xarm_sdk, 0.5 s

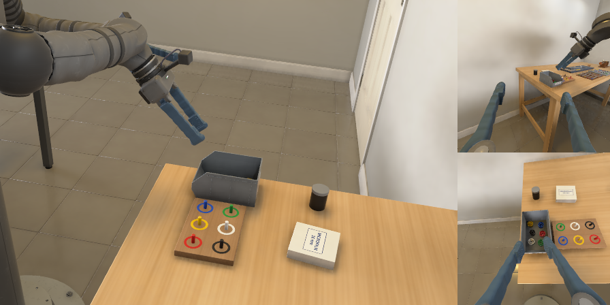R 615 -112 149, 64 -4 -77, -5 -100 1, 44. L 473 247 154, 75 -66 -7, -66 -74 -12, 124. Camera 661 -1083 690, 3 85 -52, 100 2 8
right.set_servo_cartesian([615.4, -111.7, 149.1, 179.0, -39.9, -2.2])
right.set_gripper_position(302)
left.set_servo_cartesian([473.5, 247.4, 154.1, -121.5, -82.2, -100.1])
left.set_gripper_position(850)

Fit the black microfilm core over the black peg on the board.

right.set_servo_cartesian([681.4, -126.3, 68.5, 174.0, -39.8, -4.5])
right.set_gripper_position(199)
left.set_servo_cartesian([473.5, 247.5, 154.0, -121.5, -82.2, -100.1])
